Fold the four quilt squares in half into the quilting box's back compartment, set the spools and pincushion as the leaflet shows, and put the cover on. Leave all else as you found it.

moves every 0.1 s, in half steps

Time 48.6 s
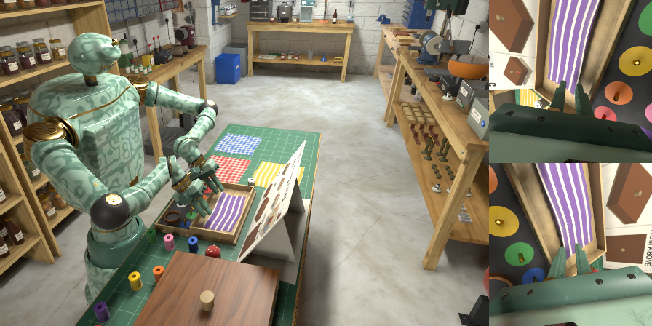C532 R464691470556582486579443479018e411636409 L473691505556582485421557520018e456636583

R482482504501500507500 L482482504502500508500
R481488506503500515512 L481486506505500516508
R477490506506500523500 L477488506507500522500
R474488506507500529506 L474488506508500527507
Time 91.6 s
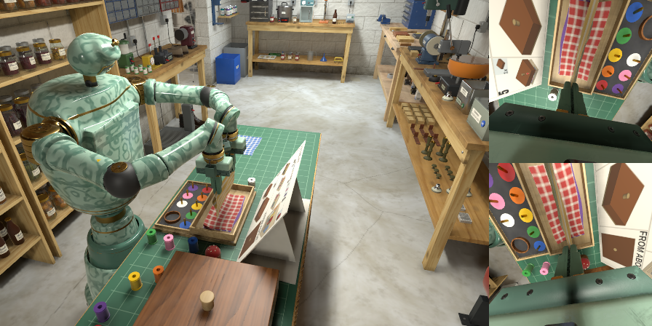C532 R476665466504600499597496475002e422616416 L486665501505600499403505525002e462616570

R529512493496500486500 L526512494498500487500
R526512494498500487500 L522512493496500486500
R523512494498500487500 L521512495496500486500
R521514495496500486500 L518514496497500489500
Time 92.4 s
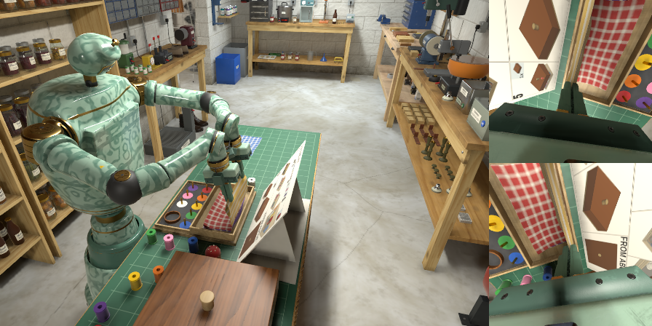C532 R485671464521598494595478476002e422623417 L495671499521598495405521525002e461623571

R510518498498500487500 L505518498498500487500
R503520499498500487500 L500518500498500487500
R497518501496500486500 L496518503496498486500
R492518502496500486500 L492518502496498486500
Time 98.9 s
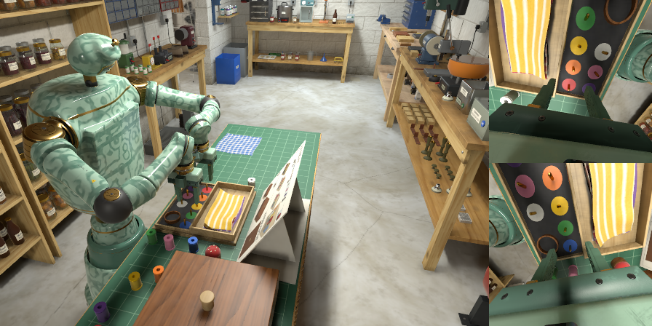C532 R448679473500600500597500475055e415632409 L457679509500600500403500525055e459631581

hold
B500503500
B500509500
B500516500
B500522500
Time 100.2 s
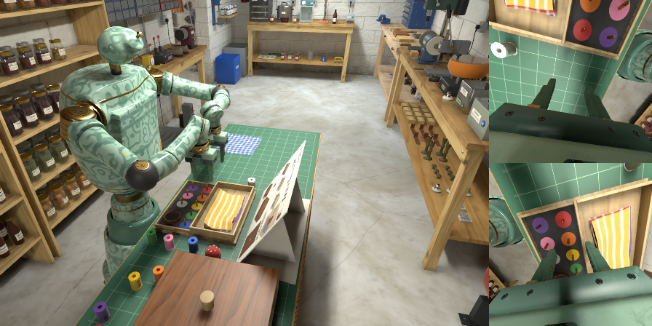C532 R457679511500600500597500475055e424632447 L466679547500600500403500525055e469631618

B500562500
B499564500
B499566500
B500566500
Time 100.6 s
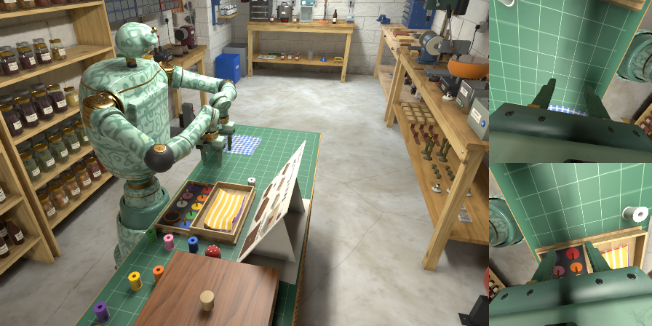C532 R464679537500600500597500475055e431632473 L473679573500600500403500525055e475631644

B500567500
B500566500
B500565500
R497498501 B500562500
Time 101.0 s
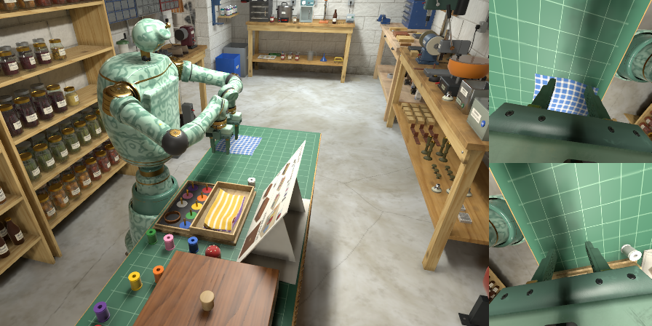C532 R471679564500600500597500475055e438632499 L480679600500600500403500525055e482631671

B500560500
B500557500
B500553500
B500549500
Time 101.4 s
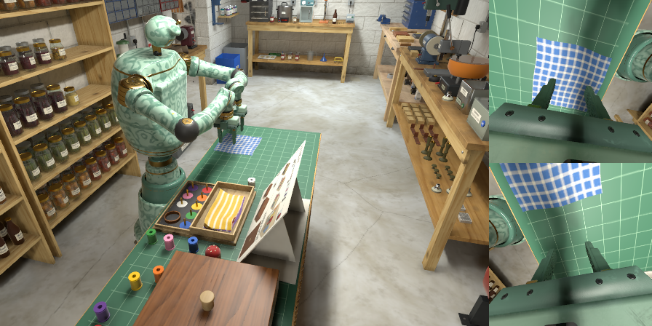C532 R477679587500600500597500475055e444632523 L486679623500600500403500525055e488631694

B500544500
B500539500
B500534500
B500528500
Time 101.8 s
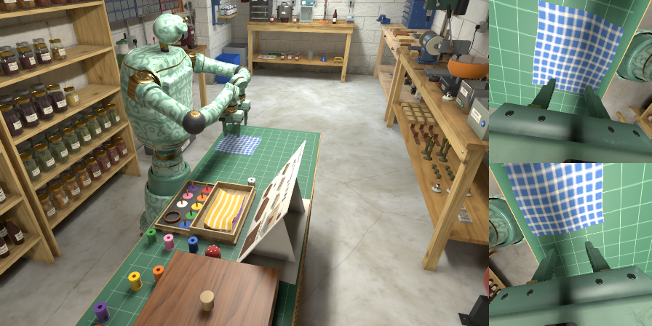C532 R481679603500600500597500475055e448631539 L490679639500600500403500525055e492631711

B500522500
B500515500
B500509500
hold
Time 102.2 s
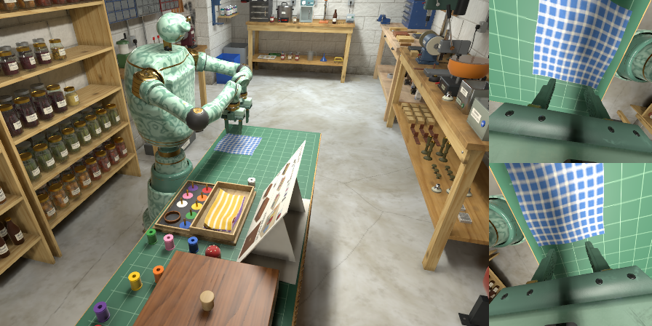C532 R483679610500600500597500475055e450631546 L492679646500600500403500525055e494631717

hold
hold
hold
hold
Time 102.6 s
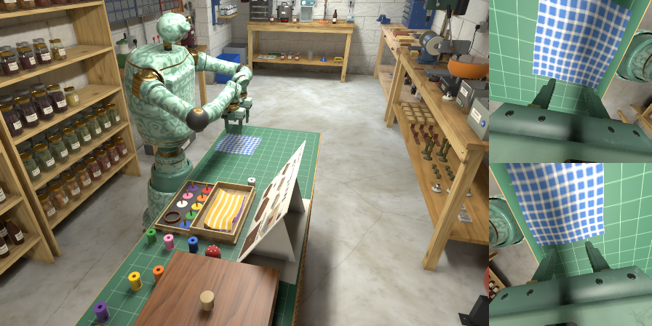C532 R483679610500600500597500475055e450632546 L492679646500600500403500525055e494631718

R498518504 L501518503
R498538504500502500500 L503538504500502500500
R499548506 L502548505
R501546507500502500500 L504546505500502500500
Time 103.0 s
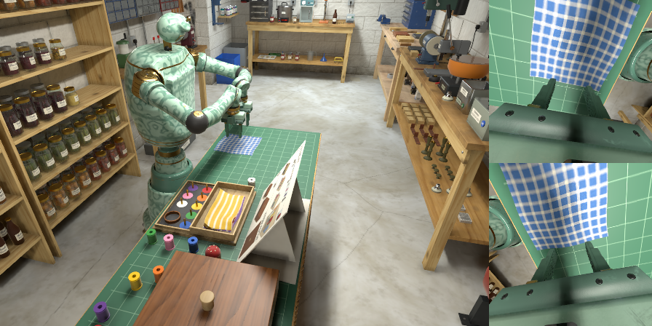C532 R483685611500600500597500474055e449636547 L492685647500600500403500526055e492635718

R499546506500502500500 L504546505498502499500
R499546506 L503548504498502499500
R499546506500502500500 L502546505500502500500
R499544506500504500500 L502544505500502500500
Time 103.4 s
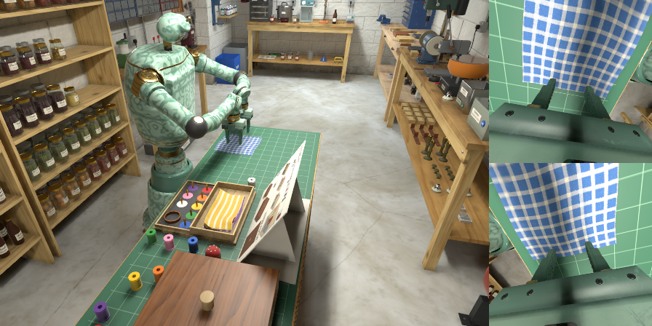C532 R482695612500600500596500473055e447643549 L493695648500600500404500527055e489642720

R498536504e486530509 L503536504
R497528501 L502528501
R500520500 L500520500e489520499
R500514500 L498514499
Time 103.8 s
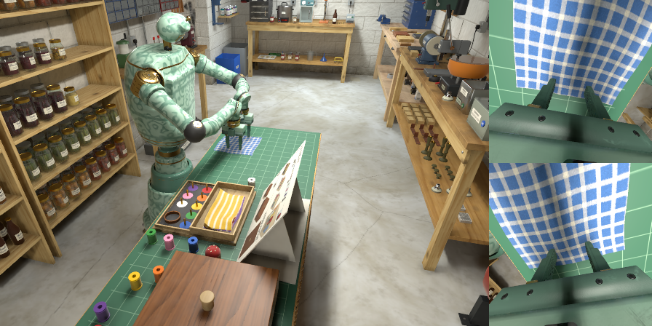C532 R482702613499600500596500472055e445647551 L493702648500600500404500528055e487647720

R499510502 L498512499
R497508501 L500508500
R498506499 L497506501
R500504500 L499504502
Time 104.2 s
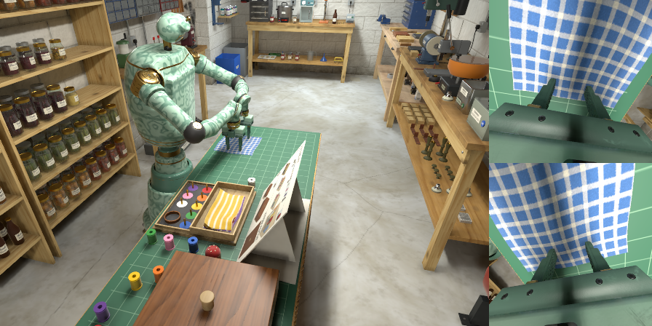C532 R482703613500600500596500472055e445649551 L493703648500600500404500528055e486648720

L500506500
hold
hold
R500504500500500500494 L499506502501500498494
hold
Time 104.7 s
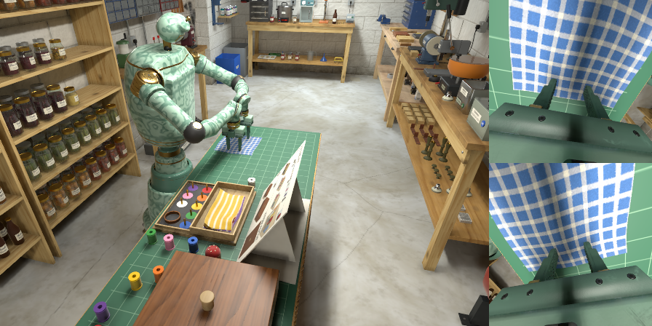C532 R482703613499600500596501472050e445649551 L493703648500600500404500528050e486648719

hold
R501504498
R501504498500500500494 L503506499498500499494
hold
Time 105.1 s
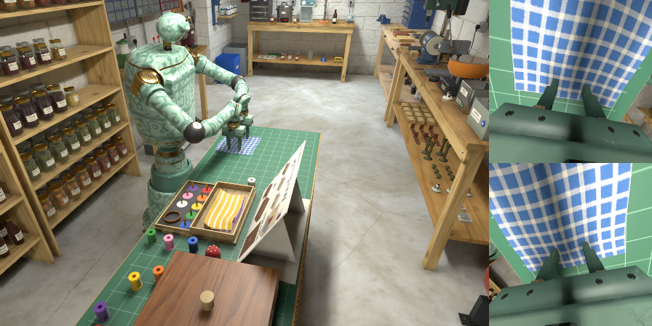C532 R482703613499600500596501472045e445649551 L493703648500600500404500528045e486648720

hold
hold
R501504498500500500494 L502506501500500500494
hold
hold
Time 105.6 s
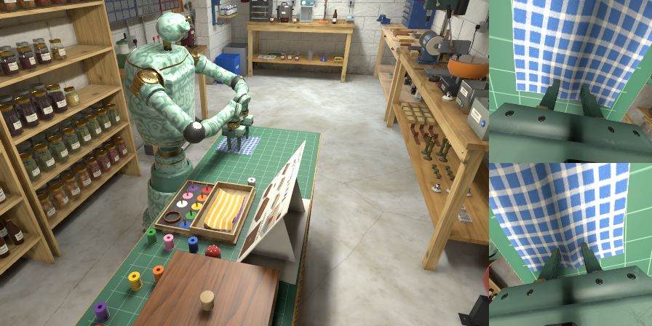C532 R482703613499600500596501472040e445649551 L493703648500600500404499528040e486648719

hold
R500504500498500499495 L502506501500500500494
hold
hold
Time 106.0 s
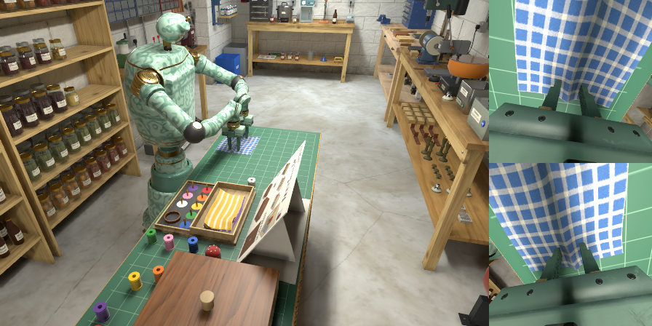C532 R482703613500600500596500472035e445649551 L493703648500600500404500528035e486648719

hold
R501504498500500500495 L500506500498500499495
hold
L500506500500500500500
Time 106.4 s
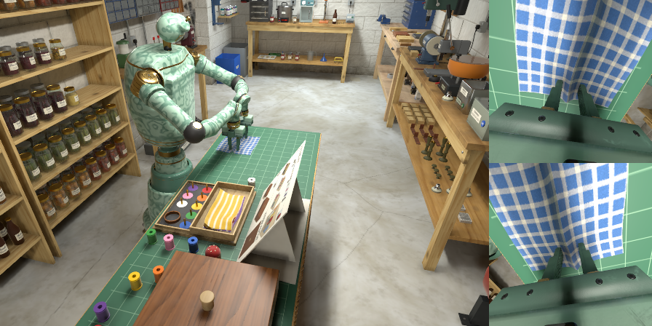C532 R482703613499600500596500472030e445649551 L493703648500600500404500528030e486648720

hold
R501504498501500498494 L502506501500500500494
hold
hold
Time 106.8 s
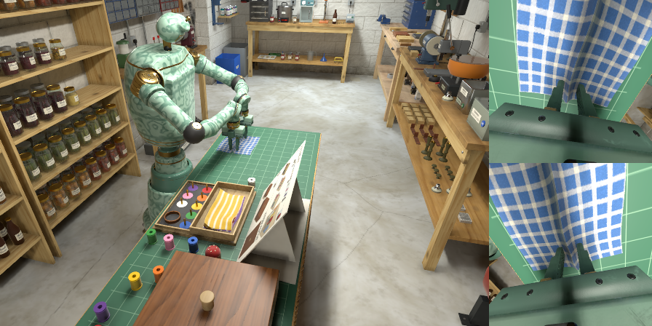C532 R482703613500600500596500472025e444649551 L493703648500600500404500528025e486648720

hold
R501504498500500500494 L500506500501500498494
hold
hold
R501504498498500499500
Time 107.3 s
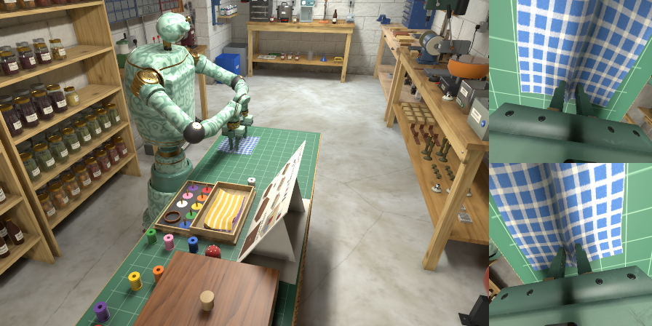C532 R482703613500600501596500472020e444649551 L493703648500600500404500528020e486648719

hold
hold
R500500500500500500500 L500500500
hold
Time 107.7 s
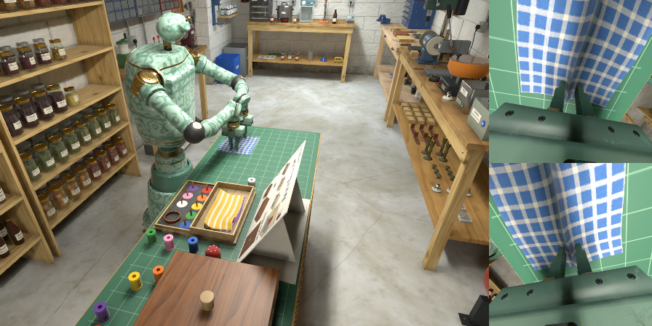C532 R482703613500600500596500472019e445649551 L493703648500600501404500528019e486648719

hold
L500500500
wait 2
R500496500 L500496500
R500490500 L500492500
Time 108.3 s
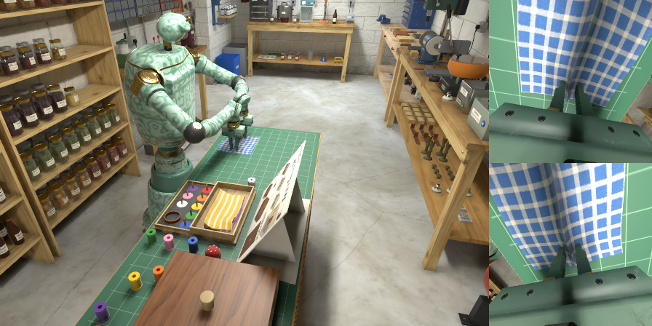C532 R482703613500600500596500472019e445648551 L493703648500600500404500528019e487648719

R500482500 L500484500
R500476500 L499476502
R498470499 L497466501
R498462499 L498460499
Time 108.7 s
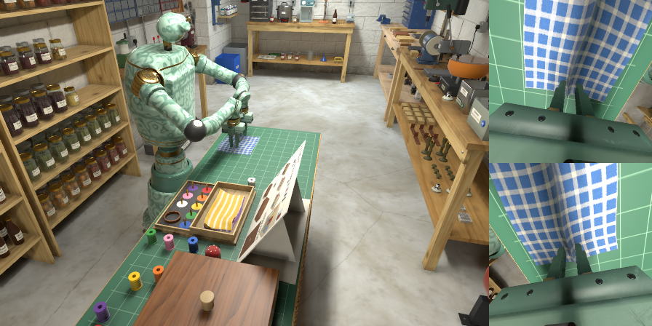C532 R482698613500600500596500472019e446645550 L493698648500600500404500528019e488645720

R499454502 L498456499
R499450502 L500452500
R500446500 L500446500
R503444499 L503444499
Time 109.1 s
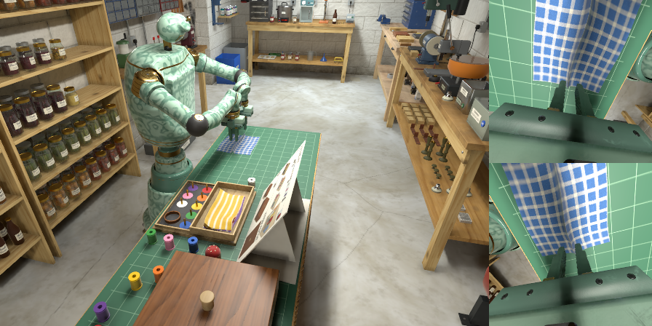C532 R482688613500600500596500472019e449638549 L493688648500600500404500528019e491638720

R508444498 L508442498
R513442498 L514442496
R523444494e512464502 L523444494e512464490
R532446490e513468505 L532446490e510468485
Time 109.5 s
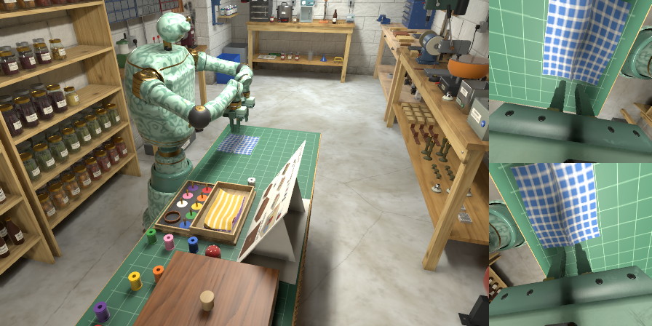C532 R485676612500600500596500472019e452629548 L496677647500600500404500528019e494629718

R545450488 L543448487
R555452486 L553454485
R560460485 L560460485
R560468485 L561468483
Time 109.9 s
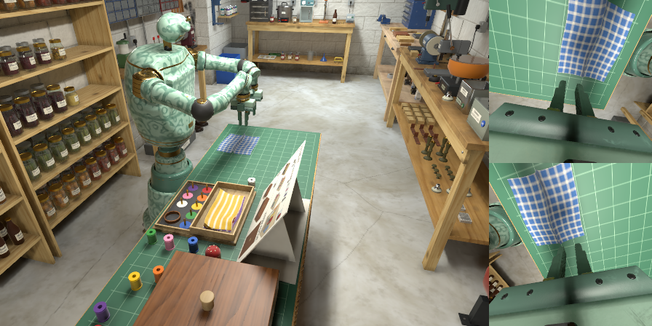C532 R496667609500600500596500472019e455623551 L507667644500600500404500528019e496623714

R556476485 L557476483
R549482485 L548482487
R534490491 L536488492
R521494495 L521496495
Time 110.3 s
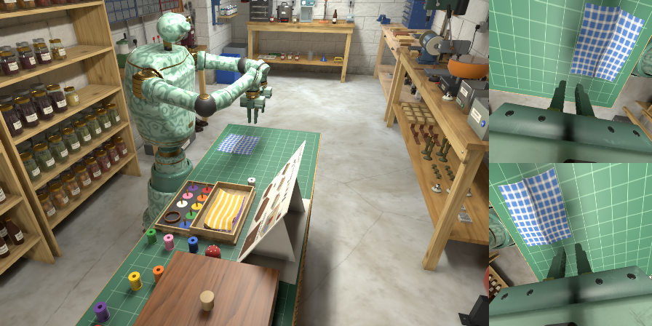C532 R507663607499600500596501472019e458620555 L518663642500600500404500528019e497620709

R510498498 L511498497
hold
R500500500
hold
hold
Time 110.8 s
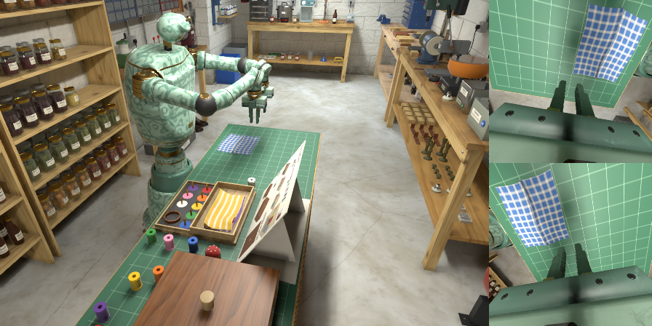C532 R508663606500600500596500472019e458620555 L519663641500600500404500528019e497620708

B500498500
B500494500
B500487500
B500480500
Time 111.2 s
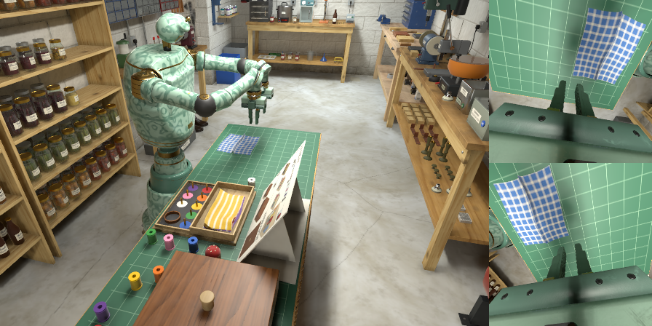C532 R507663603500600500596500472019e458620553 L518663638500600500404500528019e496620706

B500473500
B500467500
B500461500
B500456500
